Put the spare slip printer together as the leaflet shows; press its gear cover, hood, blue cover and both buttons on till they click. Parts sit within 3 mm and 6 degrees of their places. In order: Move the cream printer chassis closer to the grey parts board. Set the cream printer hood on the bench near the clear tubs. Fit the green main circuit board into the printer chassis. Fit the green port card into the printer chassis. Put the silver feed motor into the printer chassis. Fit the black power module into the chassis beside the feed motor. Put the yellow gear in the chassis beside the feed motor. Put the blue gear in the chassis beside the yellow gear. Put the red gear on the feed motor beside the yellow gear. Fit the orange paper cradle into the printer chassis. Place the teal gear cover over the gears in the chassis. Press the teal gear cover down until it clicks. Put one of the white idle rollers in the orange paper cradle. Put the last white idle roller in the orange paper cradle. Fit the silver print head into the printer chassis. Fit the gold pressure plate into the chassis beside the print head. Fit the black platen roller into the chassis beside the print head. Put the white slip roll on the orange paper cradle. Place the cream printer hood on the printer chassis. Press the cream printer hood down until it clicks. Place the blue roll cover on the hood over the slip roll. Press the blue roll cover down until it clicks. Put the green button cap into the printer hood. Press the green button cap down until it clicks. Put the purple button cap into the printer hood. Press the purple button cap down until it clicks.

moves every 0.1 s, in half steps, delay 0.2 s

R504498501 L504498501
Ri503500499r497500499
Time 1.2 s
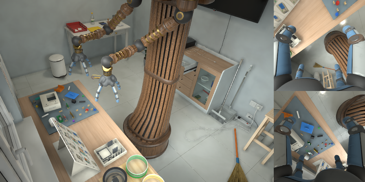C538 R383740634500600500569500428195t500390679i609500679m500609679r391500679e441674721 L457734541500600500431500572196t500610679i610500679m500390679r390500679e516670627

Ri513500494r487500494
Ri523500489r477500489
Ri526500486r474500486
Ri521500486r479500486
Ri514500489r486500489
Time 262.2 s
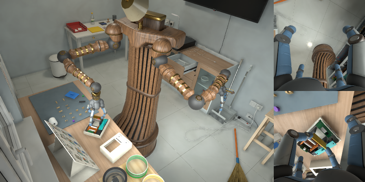C538 R431794539497599490596500472068t500457679i616500676m500545678r384500677e358698614 L686765568500600500522500402196t500610679i610500679m500390679r390500679e613709497

hold
R500506502
R499516504
R499520504
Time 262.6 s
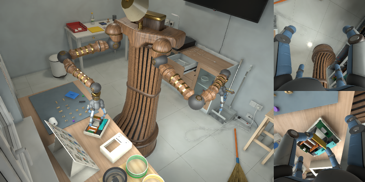C538 R431795539497599490596500472068t500457679i616500676m500545678r384500677e358698614 L686765568500600500522500402196t500610679i610500679m500390679r390500679e613709497

R500518502t500505498m500491497
R500510502t500502499m500497499
Rt500499500m500501500
Rt500499500
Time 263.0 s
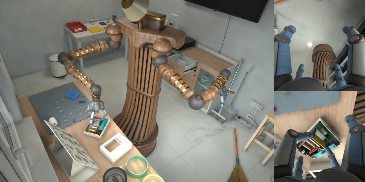C538 R431799539497599490596500472069t500457679i616500676m500545678r384500677e359700614 L686765568500600500522500402196t500610679i610500679m500390679r390500679e613709497

Rt500498500m500502500
Rt500498500m500502500
Rt500497500i502500499m500502500r498500499
Ri511500495m500501500r489500494
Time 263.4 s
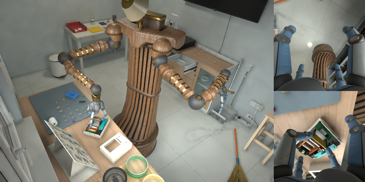C538 R431799539497599490596500472074t500454679i616500676m500548679r384500677e359701614 L686765568500600500522500402196t500610679i610500679m500390679r390500679e613709497

R500496502i516500491r483500491
R500488502t500499500i521500488r480500488
R499478504502502500500i518500488r484500489
R494470513502506498500i513500491r489500491
R484470524500510498500t500503500i507500494m500497500r491500492
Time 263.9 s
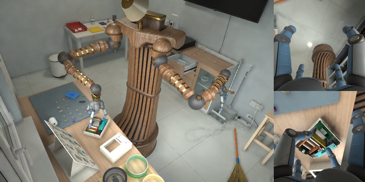C538 R431797539497599490596500472077t500452679i636500666m500549679r365500667e359700614 L686765568500600500522500402196t500610679i610500679m500390679r390500679e613709497

R463478549500522500500t500508500m500492500e477486549
R445488575502536500500t500512500m500488500e469488574
R434494591502544498500t500512500m500488500e467498598
R429498599502548498500t500512500m500488500e469500613
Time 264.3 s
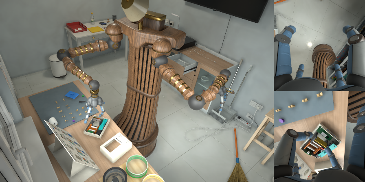C538 R425792547496600491591500459067t500457679i646500658m500544679r355500658e355697621 L686765568499600500522500402196t500610679i610500679m500390679r390500679e613709497

R427502600504550499500t500512500m500488500e474500620
R427504600504550499500t500511500m500488500e482496623
R429506601504548499500t500503499i499500500m500495498r501500501
R429508601504548499500t500506497i497500503m500491496r505500504
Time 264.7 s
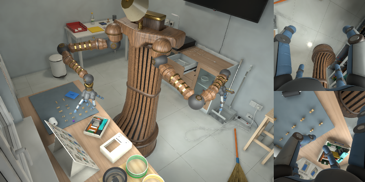C538 R407792571495600495566499425034t500474679i646500658m500528679r354500657e348696654 L686765568499600500522500402196t500610679i610500679m500390679r390500679e613709497

R427512598503548496500t500500499i501500499m500499500r499500500
R429518597503546496500t500503500i500501500m500497500r500500501
R437530588502542498500t500504499i496500504m500494498r505500504e523504606
R447540571502536500500t500507497i492500506m500490495r507500506
